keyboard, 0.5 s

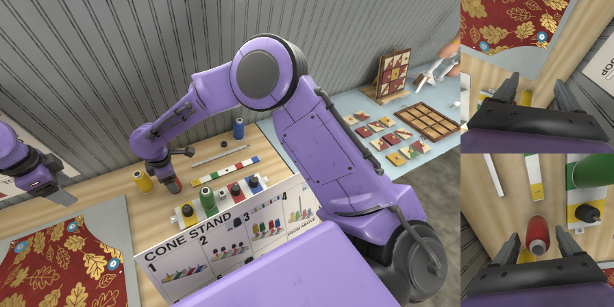R -201 569 304, 0 100 0, 42 0 -91, 72. L -441 464 217, 0 100 0, -64 0 77, 72. Base. Head -25 54. Camera 636, 0 81 59, 100 0 0

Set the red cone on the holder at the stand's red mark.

R> d1 r9 x39
